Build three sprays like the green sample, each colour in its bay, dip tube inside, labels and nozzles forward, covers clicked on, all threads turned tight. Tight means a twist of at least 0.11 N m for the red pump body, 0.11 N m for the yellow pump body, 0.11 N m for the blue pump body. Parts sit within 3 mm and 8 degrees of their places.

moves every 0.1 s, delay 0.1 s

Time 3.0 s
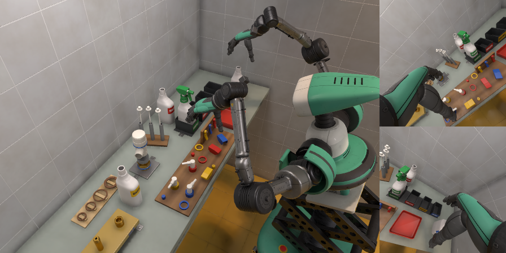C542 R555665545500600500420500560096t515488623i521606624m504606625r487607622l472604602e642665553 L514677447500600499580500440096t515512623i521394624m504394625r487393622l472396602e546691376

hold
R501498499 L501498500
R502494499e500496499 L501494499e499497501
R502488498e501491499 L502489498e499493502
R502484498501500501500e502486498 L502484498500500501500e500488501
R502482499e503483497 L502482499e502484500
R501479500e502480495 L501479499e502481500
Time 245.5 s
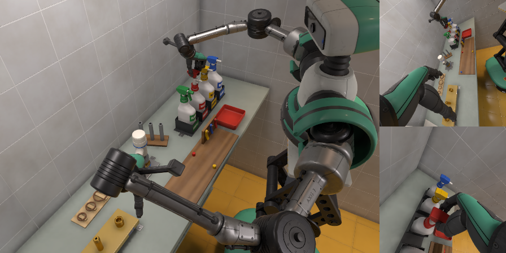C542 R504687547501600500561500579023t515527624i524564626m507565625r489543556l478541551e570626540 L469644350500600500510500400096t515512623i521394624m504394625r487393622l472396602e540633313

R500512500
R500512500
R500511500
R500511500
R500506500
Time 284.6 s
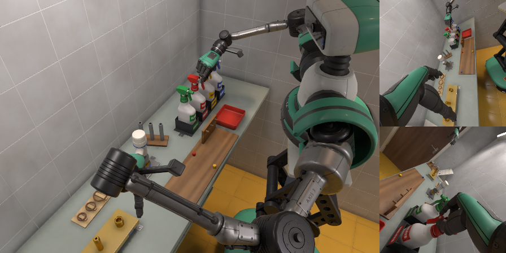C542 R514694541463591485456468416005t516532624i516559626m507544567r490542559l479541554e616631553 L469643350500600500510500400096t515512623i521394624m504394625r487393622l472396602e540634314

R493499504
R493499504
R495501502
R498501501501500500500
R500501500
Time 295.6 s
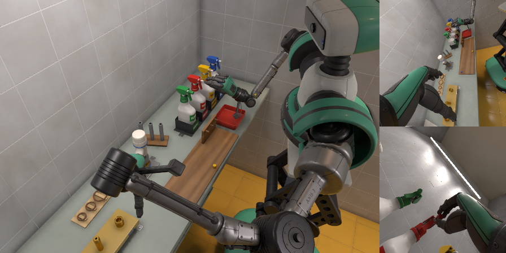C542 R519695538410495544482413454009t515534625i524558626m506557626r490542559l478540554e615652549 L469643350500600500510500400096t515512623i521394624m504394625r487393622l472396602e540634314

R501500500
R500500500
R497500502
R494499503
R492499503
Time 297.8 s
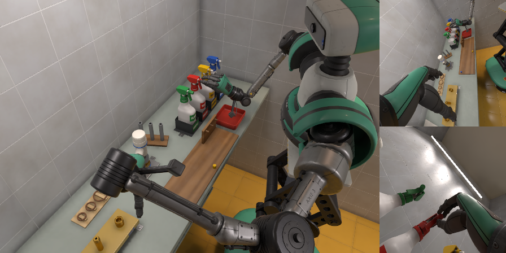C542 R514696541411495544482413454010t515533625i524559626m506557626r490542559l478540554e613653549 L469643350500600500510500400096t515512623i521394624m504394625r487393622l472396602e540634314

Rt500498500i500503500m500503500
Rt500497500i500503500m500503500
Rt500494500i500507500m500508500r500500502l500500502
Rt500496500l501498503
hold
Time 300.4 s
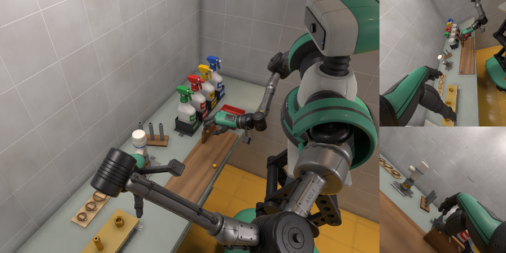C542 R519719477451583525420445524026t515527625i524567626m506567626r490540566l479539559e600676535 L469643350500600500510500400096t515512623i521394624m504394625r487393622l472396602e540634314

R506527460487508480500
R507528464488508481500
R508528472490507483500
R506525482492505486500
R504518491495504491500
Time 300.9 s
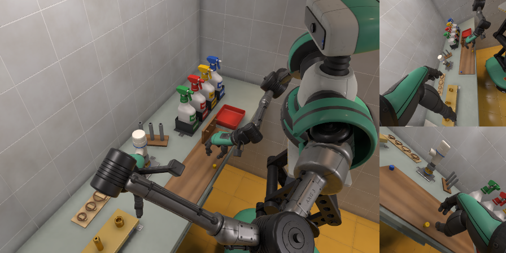C542 R524734456485599508412483545026t515527625i524567626m506567626r490540566l479539559e592688518 L469644350500600500510500400096t515512623i521394624m504394625r487393622l472396602e540634314

R502508497498502496500
hold
R500500501
hold
R499506501
R497515502
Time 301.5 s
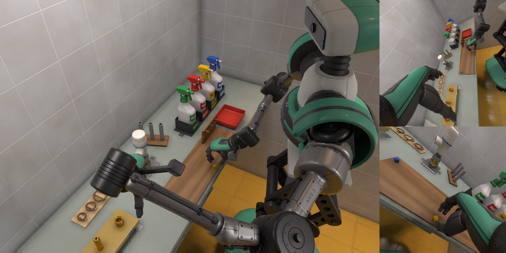C542 R525739454494600504413492548026t515527625i524567626m506567626r490540566l479539559e592690515 L469643350500600500510500400096t515512623i521394624m504394625r487393622l472396602e540634314

R496519502499500500500t500506500i500493500m500494500e499500500
R497516502
R498510502t500506500i500492500m500494500
Rt500505499i500492499m500494499
Rt500505499i500492499m500494499
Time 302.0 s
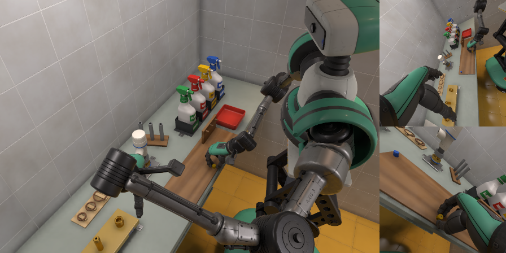C542 R524746455494600503413493548015t515531625i524561626m506562626r490540566l479539559e592691515 L469644350500600500510500400096t515512623i521394624m504394625r487393622l472396602e540634314

Rt501501500i499497499m500495500
Rt501502500i499497499m500500499
Rt501506498i499496498m500499499r500500498l500500499
Rt501507498r500500497l500500497
Ri499495499m500498500
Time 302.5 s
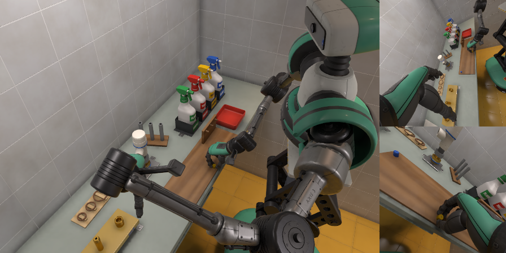C542 R524747455494600503413493548010t515532625i524557626m506557625r490540566l479539559e592691515 L469643350500600500510500400096t515512623i521394624m504394625r487393622l472396602e540634314

Rm500498499r500500497l501501498
R500494501501500502500r500500497l501501498
R500483503502500504500
R499473511504499507500r499501498l500500498
R498468524507498512500
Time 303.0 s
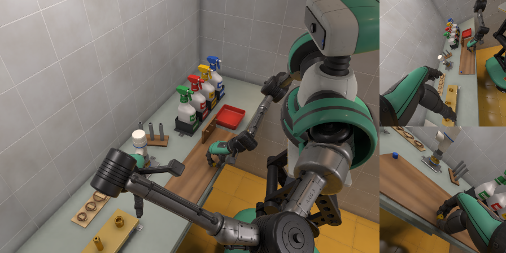C542 R524744455491599505413490548009t514533624i525557626m506557625r491540561l479540555e592690516 L469644350500600500510500400096t515512623i521394624m504394625r487393622l472396602e540634314

R498469535509497515500e509481530
R499471541510497516500e513477534
R501474544511497517500e517475533
R502476545511497517500
R504477546511497517500
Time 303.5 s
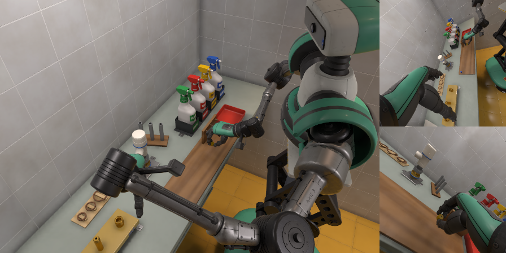C542 R522728474465592519417461540009t514533624i525557626m506557625r490541560l479540554e598680531 L469643350500600500510500400096t515512623i521394624m504394625r487393622l472396602e540634314

R505479547511497517500
R506481547511497516500r500501499
R507481548512498516500
R507482548512498517500
R508483548512498517500
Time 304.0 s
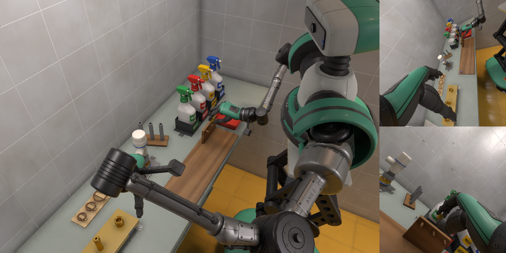C542 R524717496441574532430434526009t514533624i525557626m506557625r490541559l479540554e611664544 L469643350500600501510501400096t515512623i521394624m504394625r487393622l472396602e540634314

R508484548512498516500
R509485549512499516500
R509485549512499516500
R510485549512499516500
R510486549512499516500
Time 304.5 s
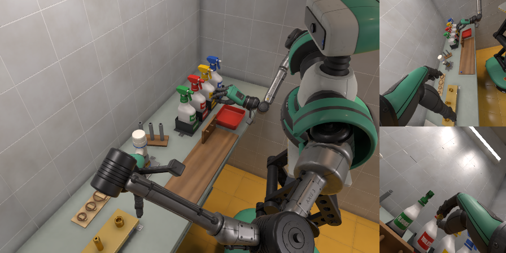C542 R528706525421542544455411504009t514533624i525557626m506557625r490542559l479540554e620650549 L469643350500600500510500400096t515512623i521394624m504394625r487393622l472396602e540634314

R509487550513500516500
R508488550513500516500
R506489548512500515500
R502491542510501513500e492507499
R497493533508501511500e488508499
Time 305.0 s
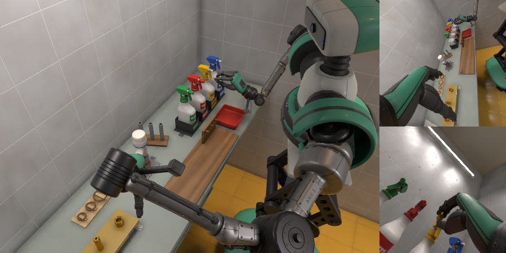C542 R533698551413507548482403482009t514533624i525557626m506557625r490542559l479540554e621648550 L469643350500600500510500400096t515512623i521394624m504394625r487393622l472396602e540634314

R495496520505501507500e492510498
R497499508e497506499
hold
hold
R501499500500500500500
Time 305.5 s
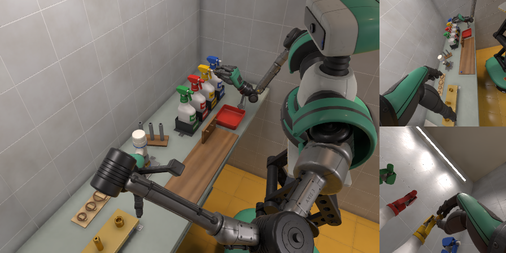C542 R531696561413494549493404474009t514533624i525557626m506557625r490542559l479540554e618651549 L469644350500600500510500400096t515512623i521394624m504394625r487393622l472396602e540634314

R500500500
hold
R500500500500499500500
R500498500501498501500
R499498500501498501500i498494498m500499500
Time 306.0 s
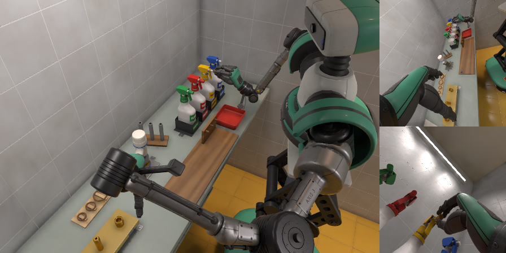C542 R532696561413493549493404474009t514533624i525557626m506557625r490542559l479540554e618651549 L469643350500600500510500400096t515512623i521394624m504394625r487393622l472396602e540634314

R496499502
R493500504
R493500505
R495499503
hold
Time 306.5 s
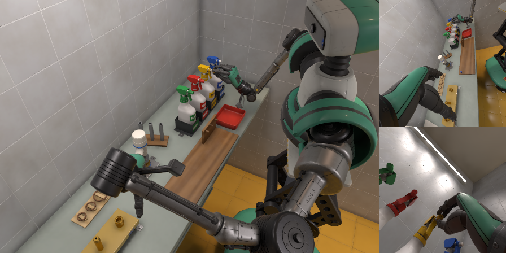C542 R529695562412492547494404473009t514533624i524556626m506557625r490542559l479540554e617652549 L469643350500600500510500400096t515512623i521394624m504394625r487393622l472396602e540634314

R499500500
hold
hold
R498499501
R496500501
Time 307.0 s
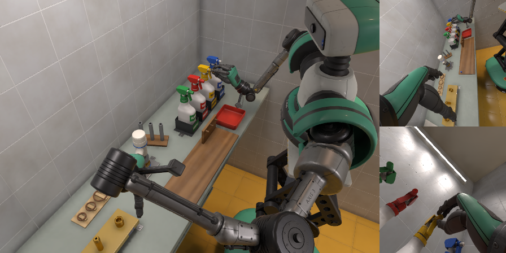C542 R528695563412492547494404473009t514533624i524556626m506557625r490542559l479540554e617652549 L469643350500600500510500400096t515512623i521394624m504394625r487393622l472396602e540634314

hold
R499501500
hold
hold
hold
Rt501503499i500497499m500499500
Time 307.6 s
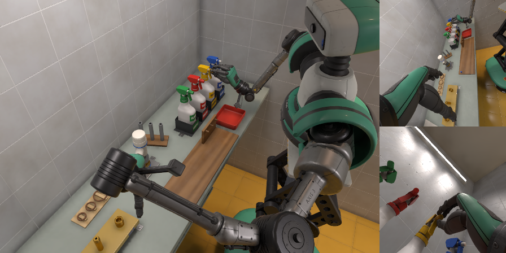C542 R527696563412492547494404473009t514533624i524556626m506557625r490542559l479540554e616653549 L469643350500600500510500400096t515512623i521394624m504394625r487393622l472396602e540634314

Rt501500500i500499500m500499500
Rt500499500i500501500m500501500
Rt500499500i499502500m500502500
Rt500498500i499503500m500503500
Rt500497500i500503500m500503500
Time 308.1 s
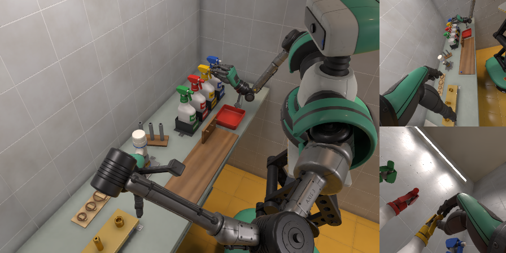C542 R527696563412492547494404473012t514531625i524558626m506559625r490542559l479540554e616653549 L469643350500600500510500400096t515512623i521394624m504394625r487393622l472396602e540634314

Rt500493500i500510499m500508500r500500502l500500502
Rt501496500i500508499l500498503
Rt501499500i500505499l501498503
Rr500500502l501499503
R507500497
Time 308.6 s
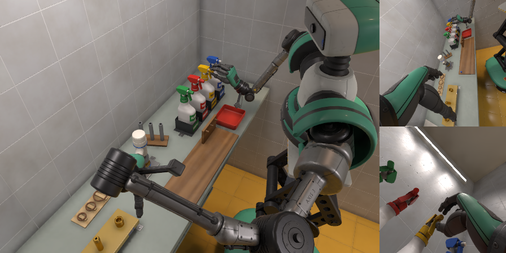C542 R527696563412492547494404473026t515526625i524567625m506567625r490541561l479538557e616653549 L469643350500600500510500400096t515512623i521394624m504394625r487393622l472396602e540634314

R518501491r500500502
R523503483r500500502l500500501
R518505474r500500502
R508507464l500501501
R497510454r500499501
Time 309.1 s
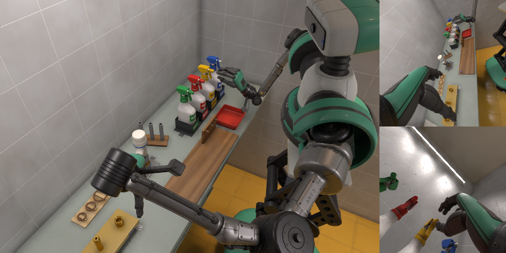C542 R535697554412493547494404473025t515527625i524567625m506567625r490541565l479538559e619651549 L469643350500600500510500400096t515512623i521394624m504394625r487393622l472396602e540634314

R488511449r500499501
R484511448
R482510449
R481510449500499500500e482527486
R480510450500499498500e481525486
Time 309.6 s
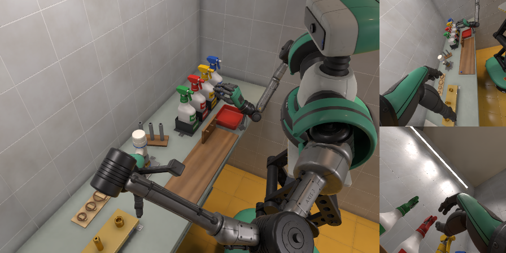C542 R528703528412492547494404473025t515527625i524567625m506567625r490540566l479539559e614663545 L469643350500600500510500400096t515512623i521394624m504394625r487393622l472396602e540634314

R479510450499499494500e483521486
R478510450498499489500
R478508451497499483500
R478508451496498479500
R478508451495497477500
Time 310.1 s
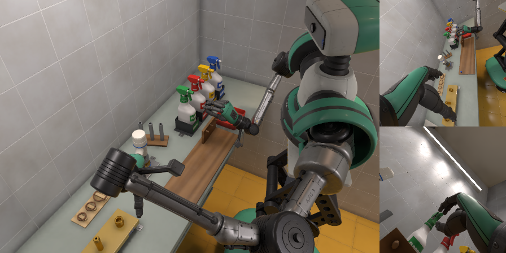C542 R516709501412511547476406477025t515527625i524567625m506567625r490540566l479539559e606673538 L469644350500600500510500400096t515512623i521394624m504394625r487393622l472396602e540634314

R477508452495497477500
R476508453495497477500e482511488
R475508453495496478500e478512485
R475509452495495478500e477512482
R475509453494495478500e475512478
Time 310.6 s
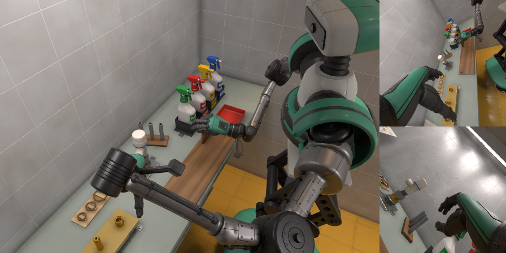C542 R504715475422549539442421482025t515527625i524567625m506567625r490540566l479539559e598679532 L469644350500600500510500400096t515512623i521394624m504394625r487393622l472396602e540634314

R475509453494495478500e472511476
R475511453494494478500e470510473
R474511454493494478500e468507471
R473511455493494479500e467503469
R473513455492494479500e467500467
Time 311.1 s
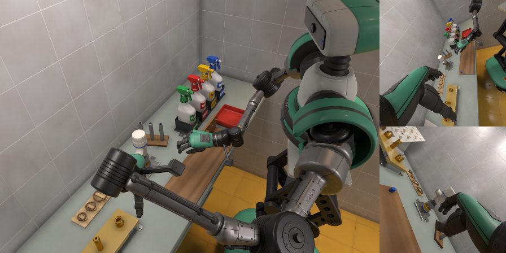C542 R491722450445579526417447483025t515527625i524567625m506567625r490540566l479539559e583685518 L469643350500600500510500400096t515512623i521394624m504394625r487393622l472396602e540634314

R473514455492493479500e467497466
R473515456492493479500e468494464
R474517458491493480500e469492463
R474520460491494481500e472489462
R478522468491494484500
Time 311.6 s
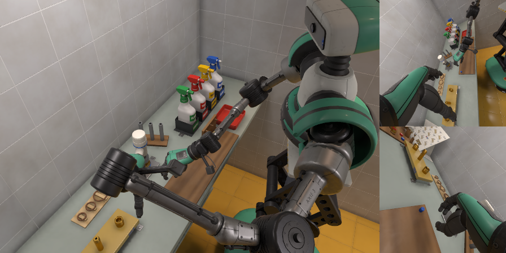C542 R478731425476597507405478476025t515527625i524567625m506567625r490540566l479539559e565683499 L469644350500600500510500400096t515512623i521394624m504394625r487393622l472396602e540634314

R484521479493496487500
R490516490495498492500
R496508497497499496500
R499502501499500499500
hold
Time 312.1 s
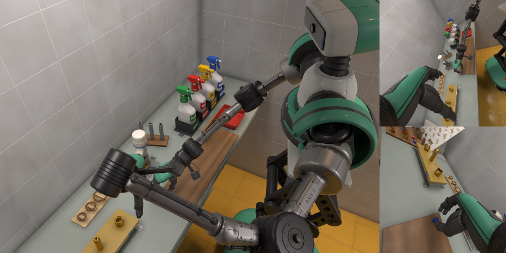C542 R473739416492600498404492472025t515527625i524567625m506567625r490540566l479539559e558680486 L469644350500600500510500400096t515512623i521394624m504394625r487393622l472396602e540634314

hold
hold
hold
R500501501
hold
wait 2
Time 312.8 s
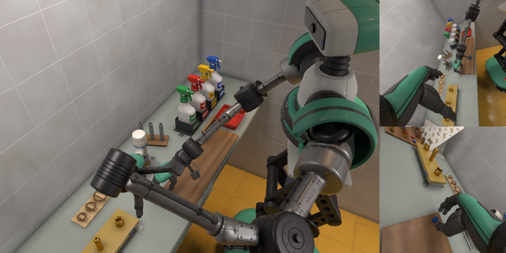C542 R473739416492600498404492472025t515527625i524567625m506567625r490540566l479539559e558680486 L469644350500600500510500400096t515512623i521394624m504394625r487393622l472396602e540634314

R499510501
R498520502t500503500i500498500m500497500
R498520501t500506500i500496500m500495500
R499513500i500496500m500495500
R499507500t500505500i500496500m500494500
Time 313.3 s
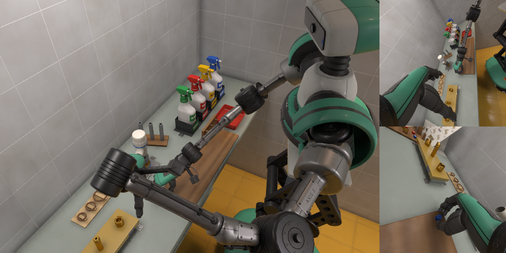C542 R472746417492600498404492472018t515531625i524564625m506563626r490540566l479539559e558680484 L469644350500600500510500400096t515512623i521394624m504394625r487393622l472396602e540634314

R500502500t500505500i500495500m500495500
Rt500505500m500494500
Rt500501500i500495500m500494500
Rt500504499i499499500m500498499
Rt501507498i499498499m500498498r500500498l500500498
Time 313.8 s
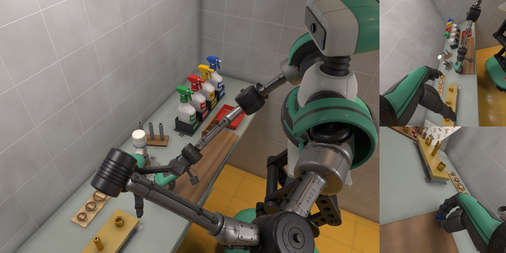C542 R472747417492600498404492472009t515534625i524559626m506557626r490540566l479539559e558681483 L469643350500600500510500400096t515512623i521394624m504394625r487393622l472396602e540634314

Rm500499498r500500497
Rt501509498i500496499m500497499l501500497
R500498500r500500497
R500488502501498501500i499495499r500500497l501501498
R501475507503495503500m500496498l500500498
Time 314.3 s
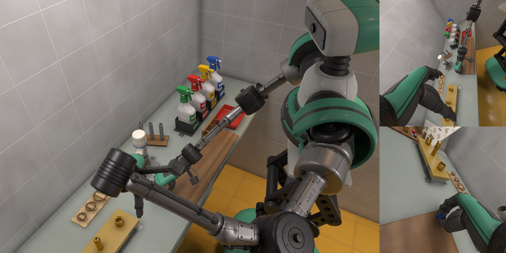C542 R472746417492600498404492472008t515536625i524560626m507557626r490540562l479540556e558681483 L469644350500600500510500400096t515512623i521394624m504394625r487393622l472396602e540634314

R505468521506491506500e500494536
R509467534509488509500r500501498l500501498e504492549
R512469544511487510500e509490553
R514472547511488510500e514488553
R515475548511489510500e518486551
